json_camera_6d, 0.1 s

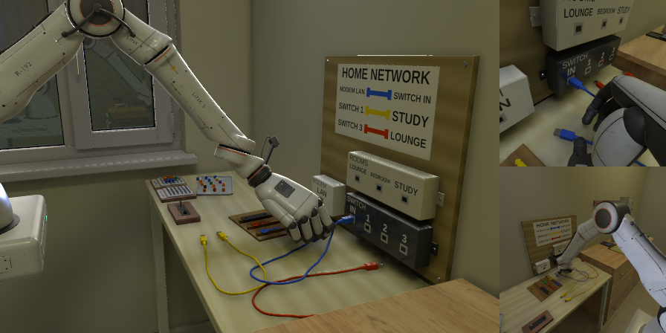R 153 172 1052, 31 78 54, 72 18 -67, 13, tips 24 42 154, 24 92 157, 9 61 105, -14 57 94, -30 55 84. Base. Camera 462, 0 -97 -26
{"arm": {"position": [0.153, 0.172, 1.052], "rotation": [0.624, -0.598, 0.503, 0.718, 0.184, -0.672], "gripper": 0.013, "thumb": [0.024, 0.042, 0.154], "index": [0.024, 0.092, 0.157], "middle": [0.009, 0.061, 0.105], "ring": [-0.014, 0.057, 0.094], "little": [-0.030, 0.055, 0.084]}, "base": [0.000, 0.000, 0.000]}

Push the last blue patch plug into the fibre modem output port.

{"arm": {"position": [0.155, 0.173, 1.048], "rotation": [0.625, -0.598, 0.501, 0.716, 0.184, -0.673], "gripper": 0.013, "thumb": [0.025, 0.042, 0.155], "index": [0.024, 0.091, 0.157], "middle": [0.009, 0.062, 0.105], "ring": [-0.014, 0.057, 0.094], "little": [-0.030, 0.055, 0.085]}, "base": [0.000, 0.000, 0.000]}
